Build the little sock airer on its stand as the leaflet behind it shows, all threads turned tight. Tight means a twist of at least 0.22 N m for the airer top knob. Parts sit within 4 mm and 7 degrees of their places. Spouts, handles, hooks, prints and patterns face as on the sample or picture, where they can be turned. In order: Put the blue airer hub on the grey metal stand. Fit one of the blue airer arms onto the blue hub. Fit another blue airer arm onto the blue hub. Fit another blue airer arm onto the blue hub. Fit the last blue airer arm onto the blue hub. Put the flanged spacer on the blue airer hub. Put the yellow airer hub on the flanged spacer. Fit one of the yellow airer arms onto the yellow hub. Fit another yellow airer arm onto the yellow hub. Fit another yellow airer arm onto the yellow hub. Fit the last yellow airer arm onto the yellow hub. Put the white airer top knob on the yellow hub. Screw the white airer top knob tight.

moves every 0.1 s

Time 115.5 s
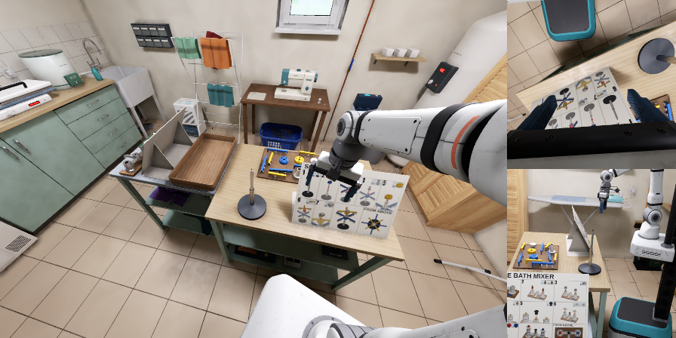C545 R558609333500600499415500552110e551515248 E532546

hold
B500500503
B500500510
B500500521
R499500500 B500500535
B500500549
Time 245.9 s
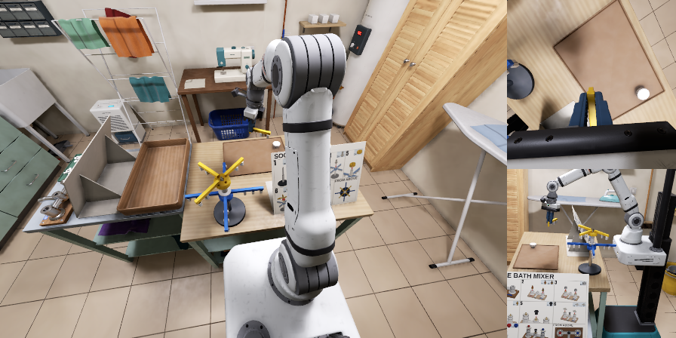C551 R497624410491599504534499594011e521527322 E491551

R488473453499508500500
R488476452500508500500
R488478450500507500500
R488481448499506500500
R488483448499505500500
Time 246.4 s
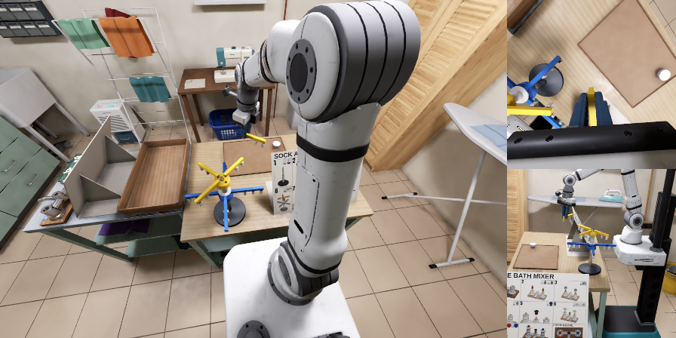C551 R491611382492600505548499587011e523516297 E491551

R488487447499504500500
R489490446499503501500
R490494445499503501500
R490499445
R490504446499502500500
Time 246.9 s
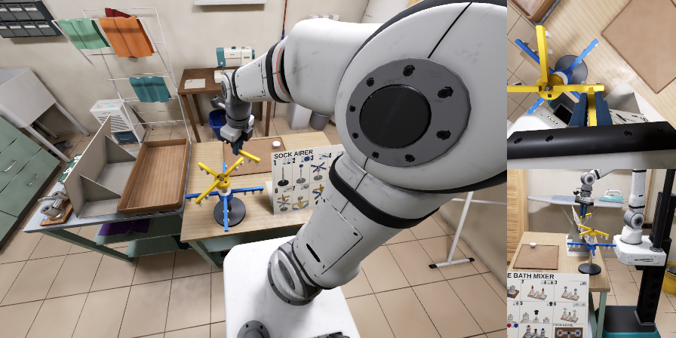C551 R485607354492599506554500584011e530513274 E491551

R491508448499503500500
R493511454499504500500
R495513463499504500500
R497512475
R498510485499502500500
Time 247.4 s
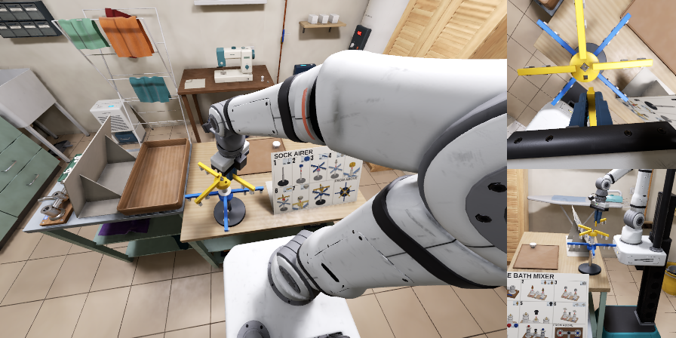C551 R483612332492600506559500581011e539513263 E491551

R499506493
hold
hold
R500499500
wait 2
R496501503
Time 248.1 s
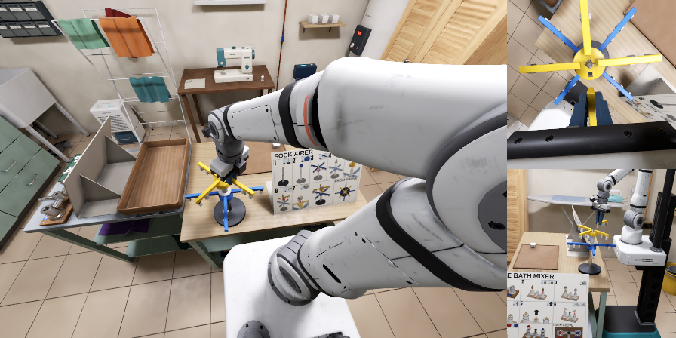C551 R482614330493600505559500580011e539513263 E491551

R491502506
R489504508
R490504508501500501500
R494505505
R497505502
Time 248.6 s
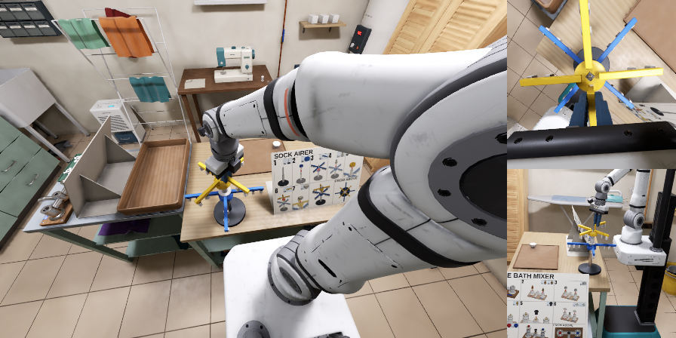C551 R478615333492600506559500580011e535513267 E491551

R499506500
R500507500
R501510500
R501513500501500501500
R500515500
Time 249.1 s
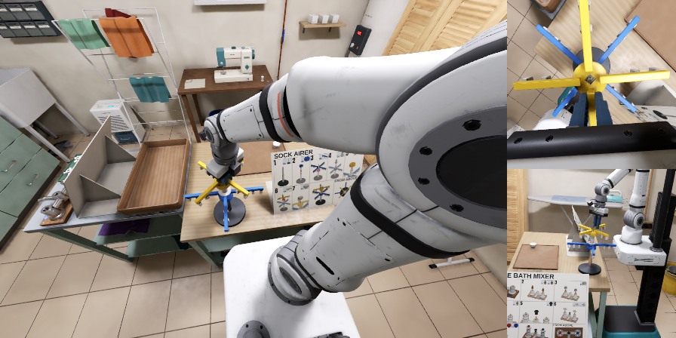C551 R478620334491599507559500580011e534513269 E491551

R500515500501500501500
R500512500
hold
hold
R500501500
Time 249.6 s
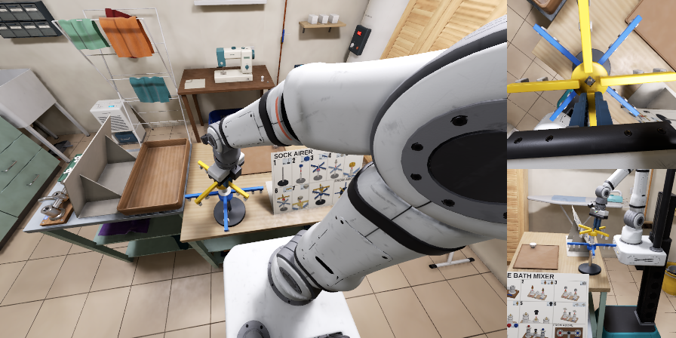C551 R478623334489599508559500580011e533513270 E491551

R500497500
R500496500
hold
hold
hold
R500501500
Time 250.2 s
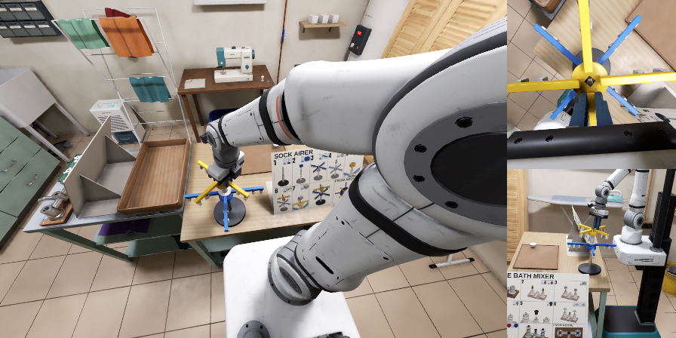C551 R478622333490599507559500580011e534513269 E491551

R500503500500500500510
R500503500500500500509
hold
R500500500
R500498500500500500506
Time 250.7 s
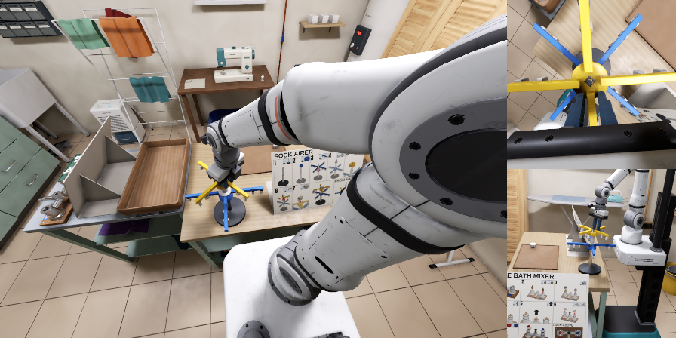C551 R478623334490599507559500580020e533513270 E491551

R501489499
R502478501500499500500
R503472513500494500500
R503474529499489499500
R504483544499486499500
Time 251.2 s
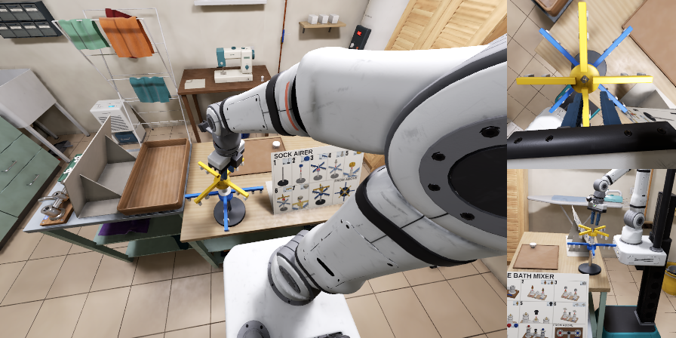C551 R479612339490599506553500585026e534513269 E491551

R505492552499485499500
R508499554500484499500
R510504555500485498533
R512507554500485498500
R513509553500485498500
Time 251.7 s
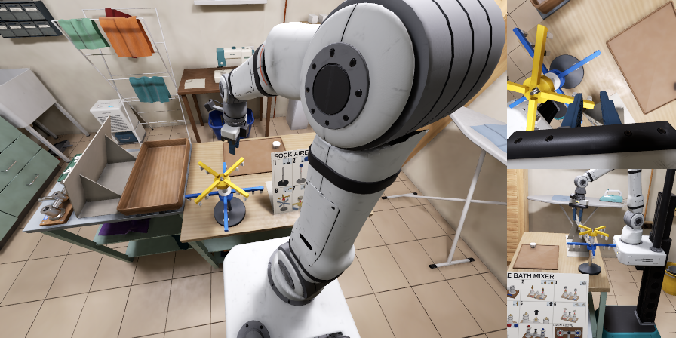C551 R483612366491600502528501596026e524514289 E491551

R516511552501485499500
R518513551501485499500
R520515550501484499500
R521516549501483498500
R522517548501483498500
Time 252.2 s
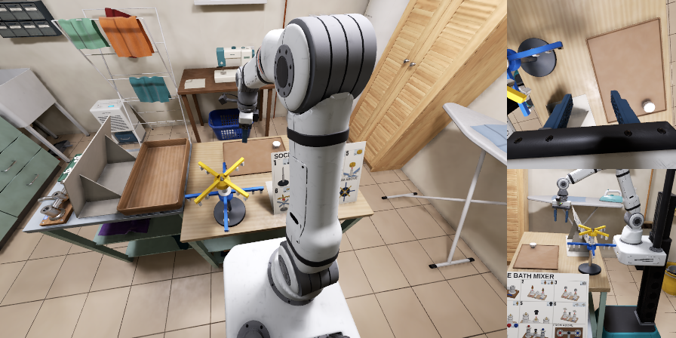C551 R492619393492600499500501600059e520522312 E491551

R524518547501483499500
R526520545501482499500
R527521544501481498500
R528522542501481498500
R529524540501481499500
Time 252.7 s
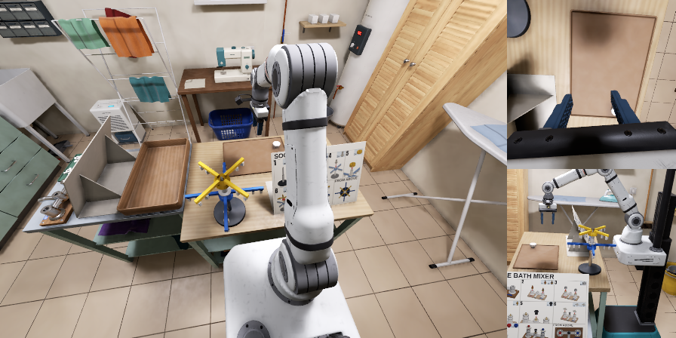C551 R505629416495600498467500594059e522534333 E491551

R530525537501481499500
R530526535501481498500
R529527533501481498500
R529529531501481499500
R529531528501481499500
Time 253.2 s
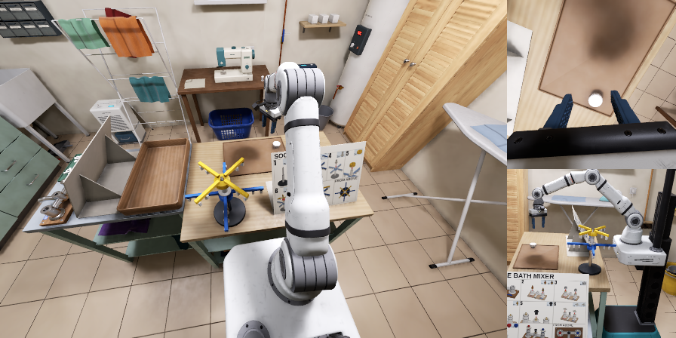C551 R521643434497600497437501578059e528550349 E491551

R528533526502481499500
R526537523502481499500
R524539520501481499500
R519538514501483499500
R513535509501486499500
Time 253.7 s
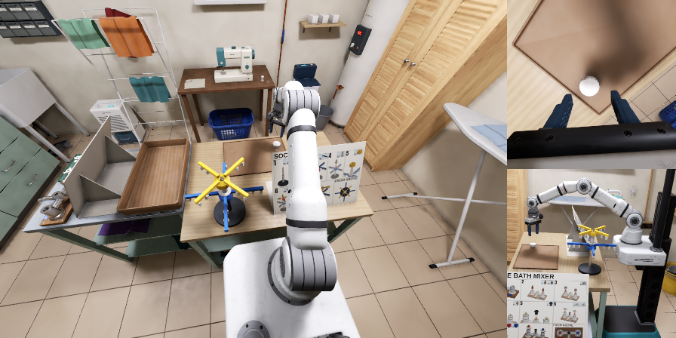C551 R533662445499600498415500553059e533567361 E491551

R507527504501490499500
R503520502501493500500
R501510501
hold
hold
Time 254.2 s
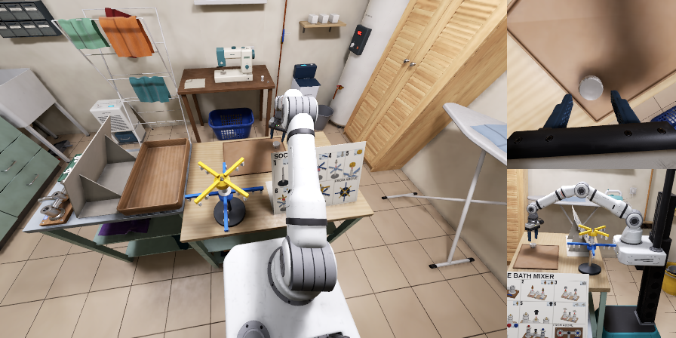C551 R536671447499600499410500543059e534572363 E491551

hold
hold
R500507500
R500516500
R501522500500500499500
R501522500
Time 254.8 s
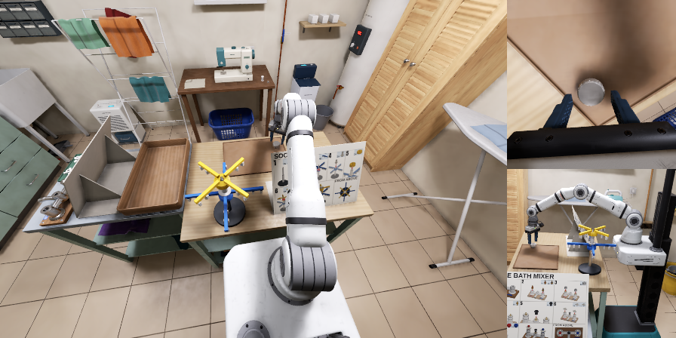C551 R536678447500600499410501543059e534575364 E491551

R500518499
R500513500
R500507500
hold
hold
R500499499500500500460
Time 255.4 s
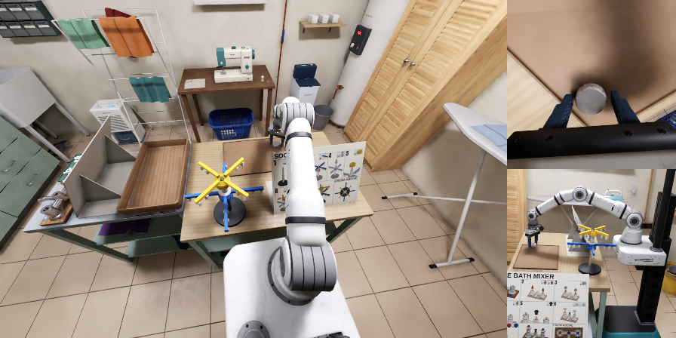C551 R536683447500600499410501543059e534579366 E491551

R500500500500500500460
R500500500500500500460
R500500500500500500460
R500499499500500500460
R500499500500500500490
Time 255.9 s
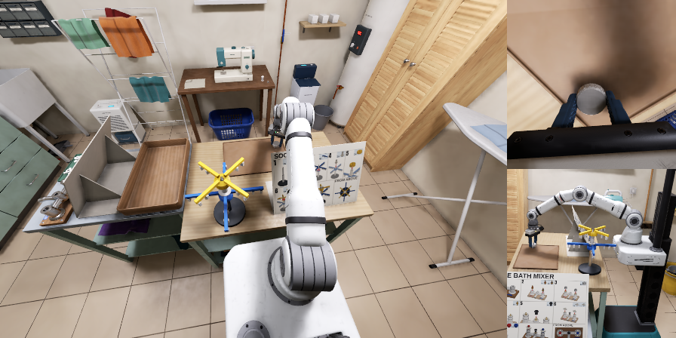C551 R536683447500600499410501543044e534579366 E491551

R500500500500500500490
R500500500500500500490
hold
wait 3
R500488500
R499475498500499500500
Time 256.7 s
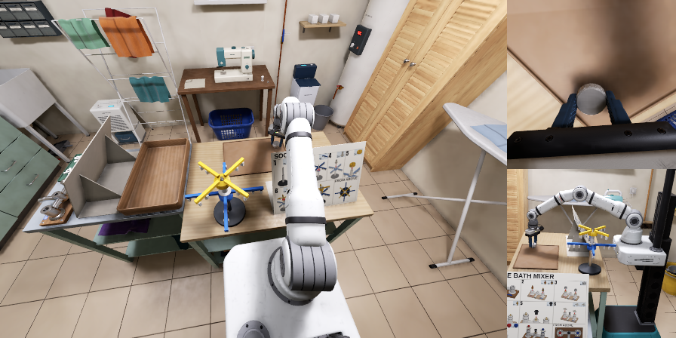C551 R536682447500600499410501543043e534578365 E491551

R491465491500494500500
R482464481500488500500
R473467472500485500500
R467471465500484500500
R465475462499484500500
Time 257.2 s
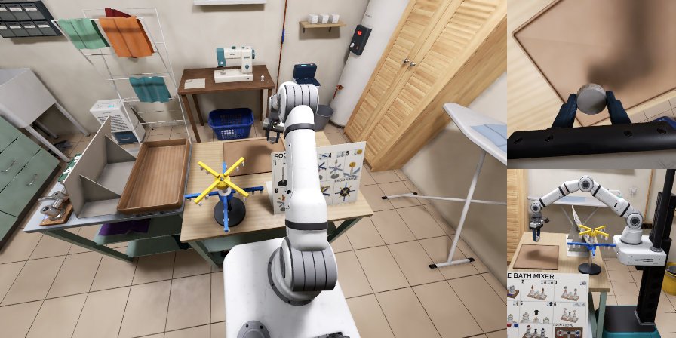C551 R526665436500600500403500524043e529559356 E491551

R464476461499484500500
R465477461500483500500
R465477460500483500500
R465477460499483500500
R466476460499483500500
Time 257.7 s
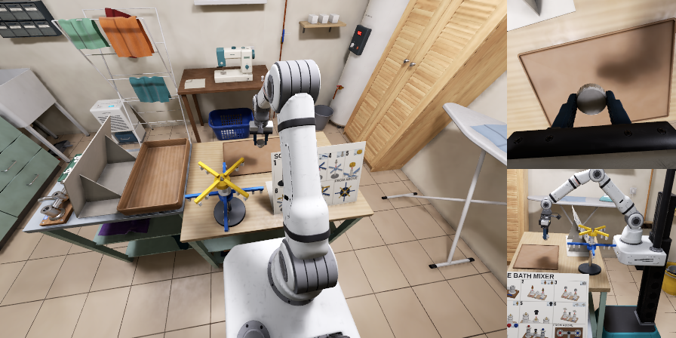C551 R509654418501600500400501498043e520541341 E491551

R467475460499482500500
R468474459500482500500
R468474459499482500500
R469474460499481501500
R470473460499480501500
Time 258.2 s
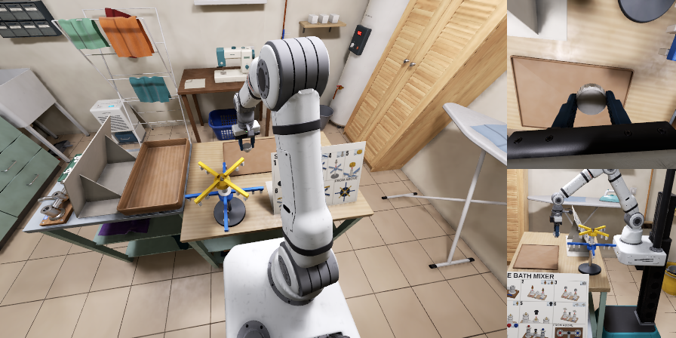C551 R491640395501600500407501462043e515528322 E491551

R471472460500480500500
R472472459500480500500
R473473460499481500500
R475472460499481500500
R477471460499480500500
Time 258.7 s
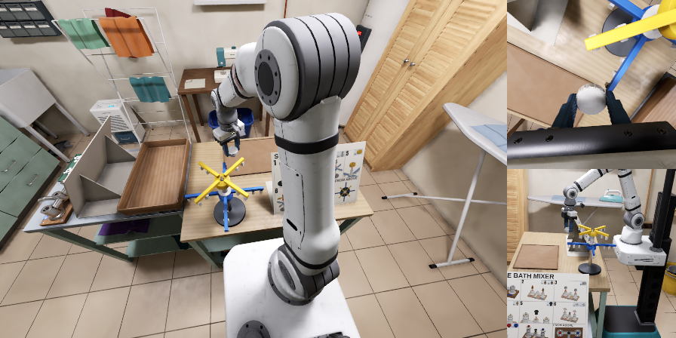C551 R478627376501600500424501435043e515520304 E491551

R479471458499480500500
R481472458500481500500
R486476460500483500500
R491481464499486500500
R497488472499490500500
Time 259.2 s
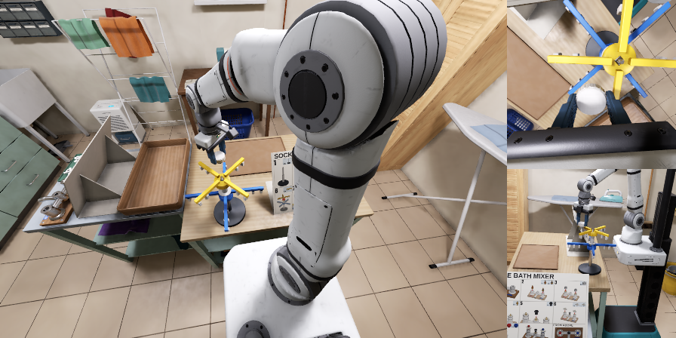C551 R468612353501600500452501413043e520515287 E491551

R500494481499494500500
R501498490499497501500
hold
R500500501500500500500
hold
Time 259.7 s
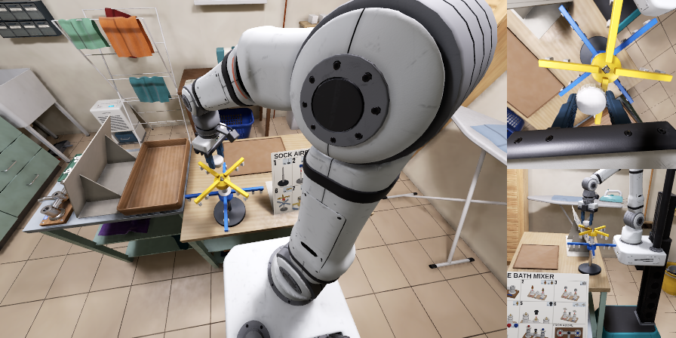C551 R468611348500600499457500410043e522514283 E491551

hold
R502501494
R505502487
R507502481
R508502479
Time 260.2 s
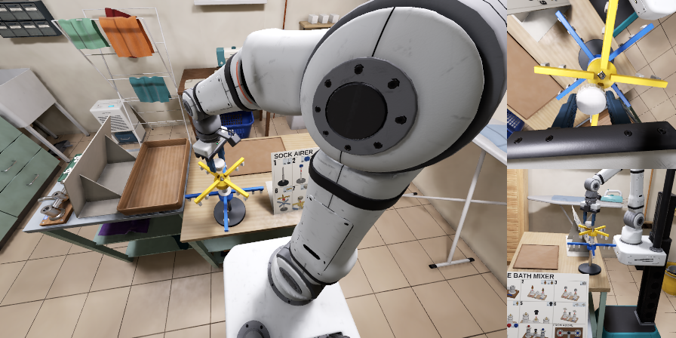C551 R470612344501600500457500410043e525513280 E491551

R507503482
R505504486
R502506492
R501508497
R500509500
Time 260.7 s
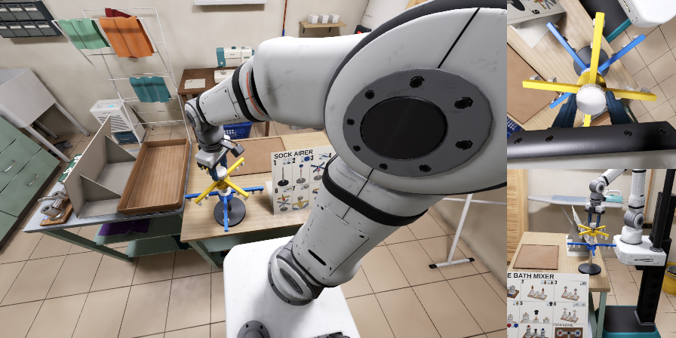C551 R472614338501600500457500410043e527513277 E491551

R500509500
R500507500
R500505500
R500503500
hold
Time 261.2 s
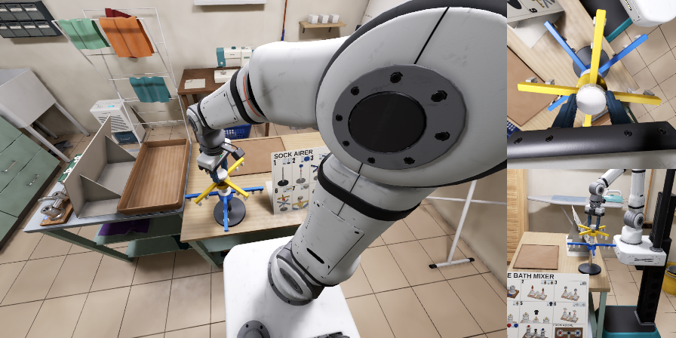C551 R472617338501600499457500410043e526513278 E491551

hold
R500503500500523500500
R500503500500546500500
R500503500500557500500
R500503499500558500500
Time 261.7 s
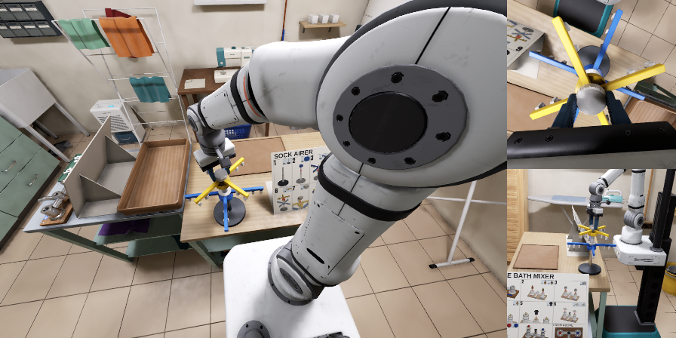C551 R472617338500600500413500451043e526513278 E491551

R500503499500559500500
R500503499500559500500
R500503499500559500500
R499503499500559500500
R499503499500558500500
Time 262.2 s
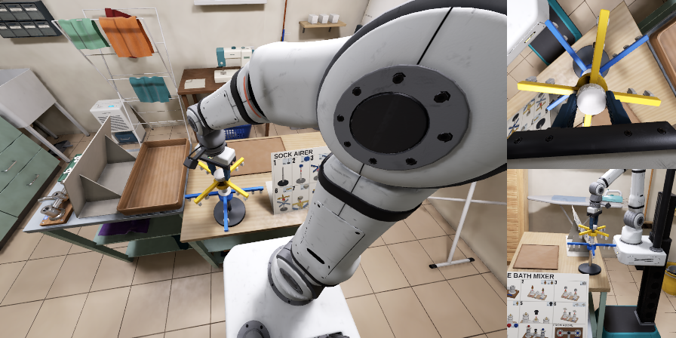C551 R472617338501600500409501541043e526513278 E491551

R499503499500558500500
R499503499500559500500
R499503499500559500500
R499503500500559501500
R499502500500559501500
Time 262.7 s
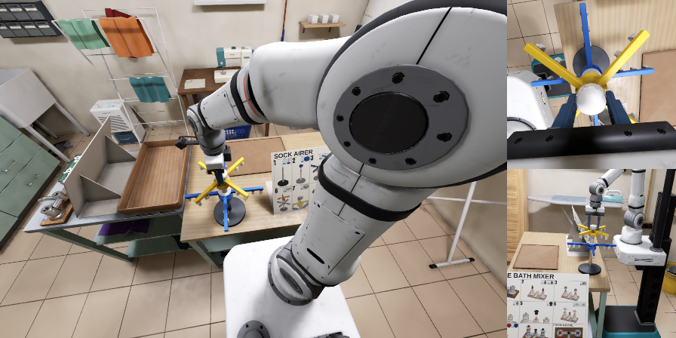C551 R472617338501600500499500600043e526513278 E491551

R499502500500559500500
R499502500500555500500
R499502500500535500500
R499502500500514500500
R499502500500503500500
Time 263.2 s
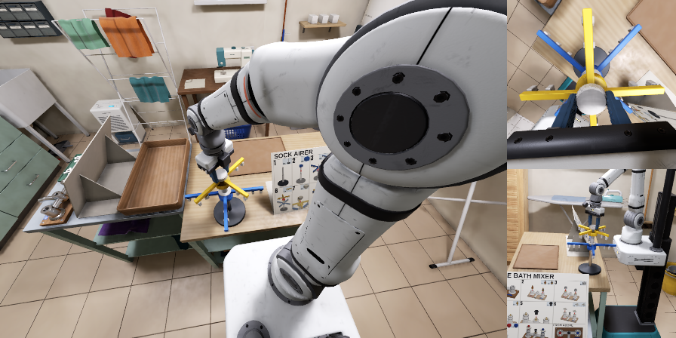C551 R472617338501600499558500581043e526513278 E491551

hold
hold
R499502500500500500510
hold
hold
hold
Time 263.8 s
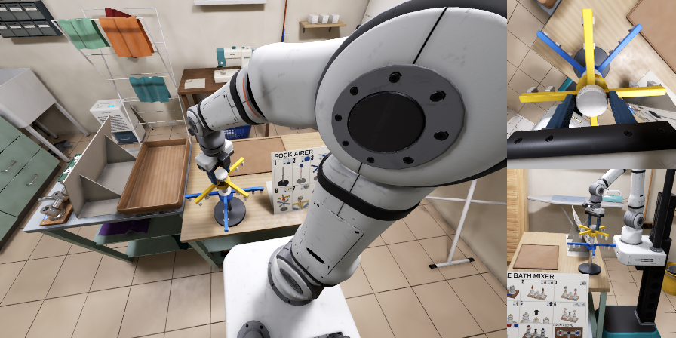C551 R472618337501600499558500581053e526513278 E491551

R500500500500497500500
R500500500500478500500
R500500501500457500500
R500499500500446500500
R500499500500444500500
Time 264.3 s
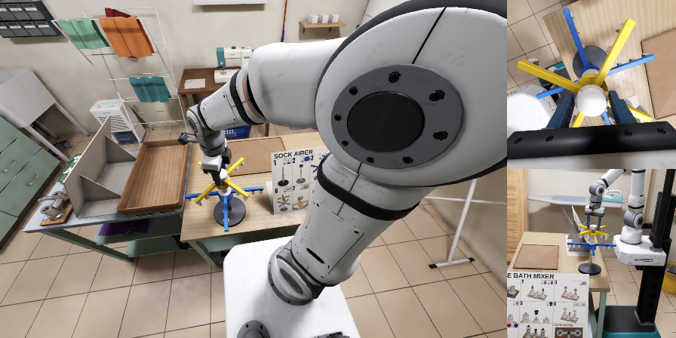C551 R472618337501600500502500600053e526513278 E491551

R500500500500443500500
R500500500500443500500
R500500500500443500500
R500499500500443500500
R500500500500444500500
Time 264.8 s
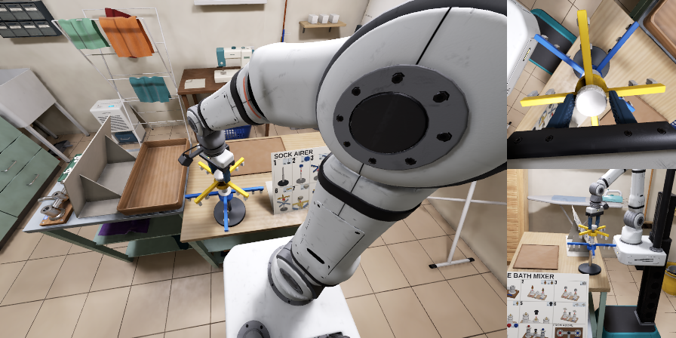C551 R472618338501600500416501554053e526513278 E491551

R500500500500444500500
R500500500500443499500
R500499500500443499500
R500499500500444500500
R500500500500444500500
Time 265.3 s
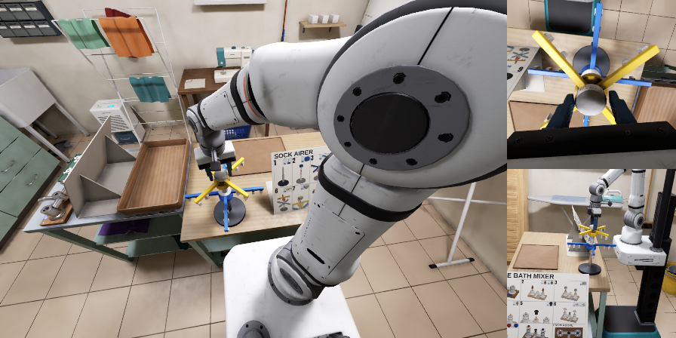C551 R472618338501600500406501467053e526513278 E491551

R500500500500443500500
R500500500500443499500
R500499500500444499500
R500500500500444500500
R500500500500443500500
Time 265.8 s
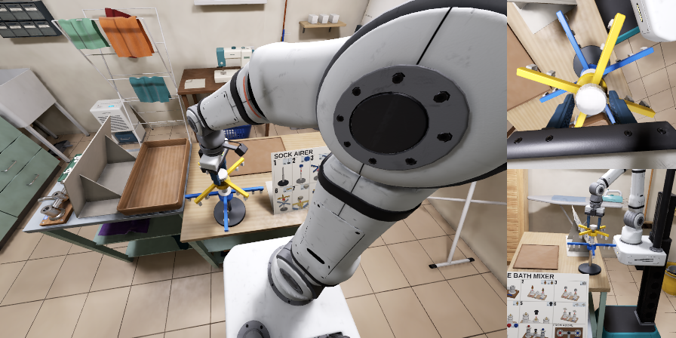C551 R472618338500600500488500401053e526513278 E491551

R501500500500443500500
R500499500500443499500
R500499500500444499500
R500500500500444500500
R500500500500443500500
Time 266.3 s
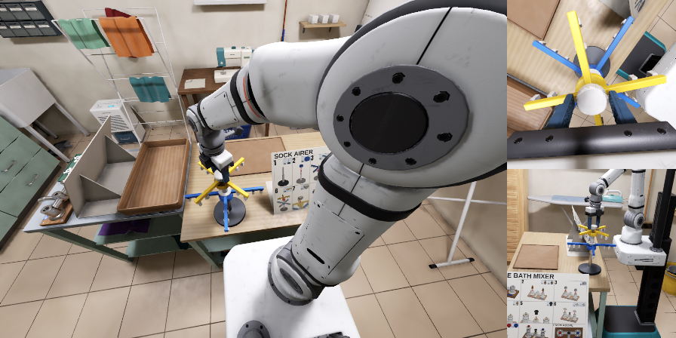C551 R472617338501600500571499429053e526513278 E491551

R500499500500443500500
R500499500500443500500
R500500500500444500500
R500500500500447500460
R500500500500463500460
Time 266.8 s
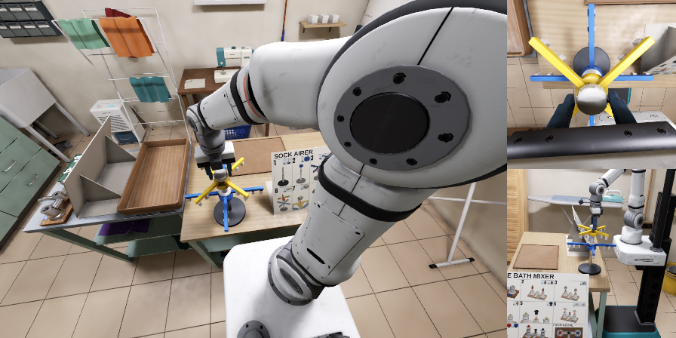C551 R472617338501600500596500529048e526513278 E491551

R500500500500482500460
R500500500500494500460
R499500500500498500490
R499500500500500500490
R499500500500500500490
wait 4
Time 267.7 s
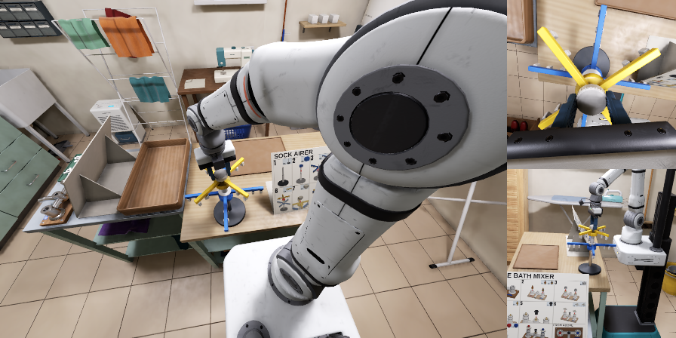C551 R472617338501600500593499538044e526513278 E491551

R499500500500523500500
R499500500500546500500
R499500500500557500500
R499500500500558500500
R499500500500558500500
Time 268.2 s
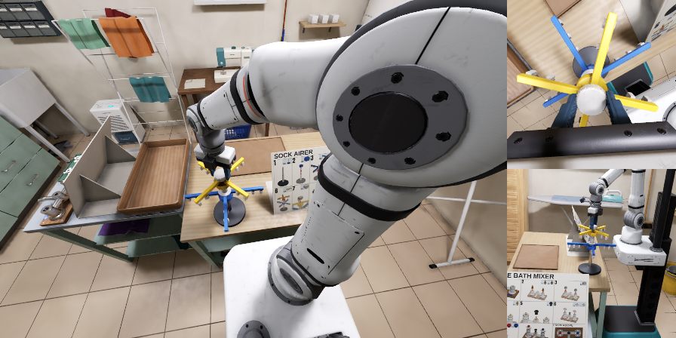C551 R472617338501600500591499459044e526513278 E491551

R499500500500558500500
R499500500500558500500
R499500500500558500500
R499500500500558500500
R499499500501559500500
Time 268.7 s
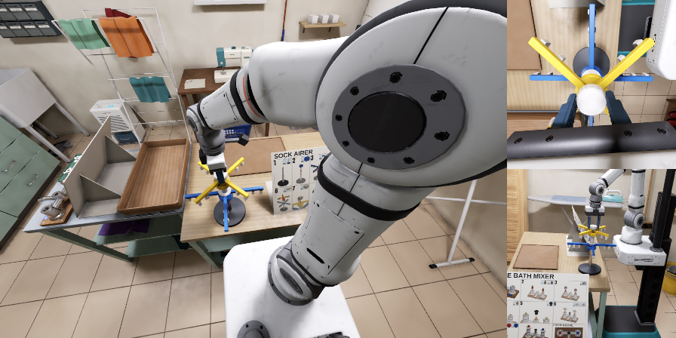C551 R472617338501600499513499401044e526513278 E491551

R499499500501559500500
R499499500501558501500
R499499500501558501500
R499499500501558500500
R499499500501558500500
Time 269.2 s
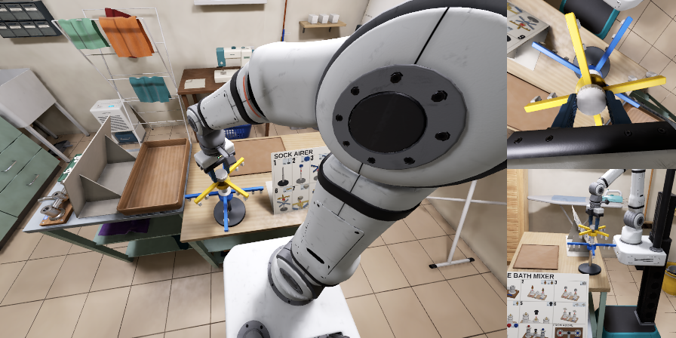C551 R472617337501600499429500430044e526513278 E491551

R499499500501558500500
R499499500501558500500
R499499500501558500500
R499499500501558500500
R499499500501558500500
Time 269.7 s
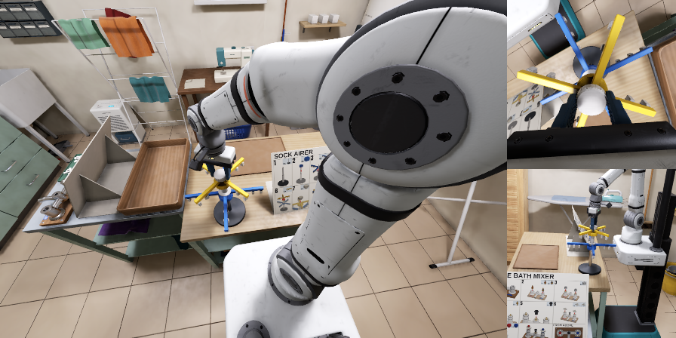C551 R472617337501600499406501534044e526513278 E491551

R499499500501558500500
R500499500500557500500
R500499500500557500500
R500499500500558500500
R500499500500558500500
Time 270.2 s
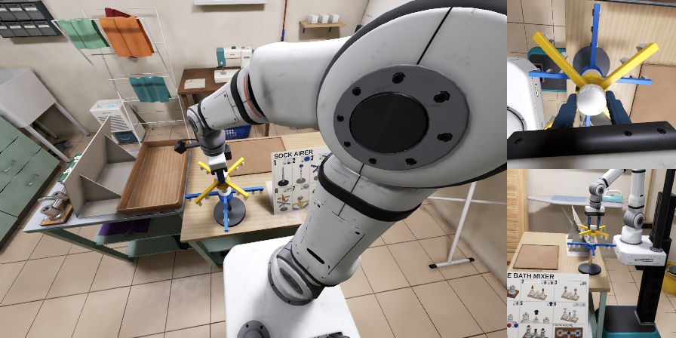C551 R472617337501600499481501598044e526513278 E491551

R500499500500557500500
R500499500500557500500
R500499500500554500500
R500499500500535500500
hold
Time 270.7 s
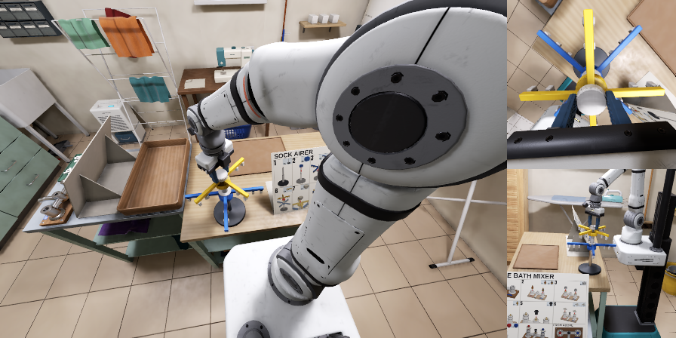C551 R472618338501600500558500581044e526513278 E491551

hold
R500499500500500500500
hold
R500499500500500500510
R500499500500500500509
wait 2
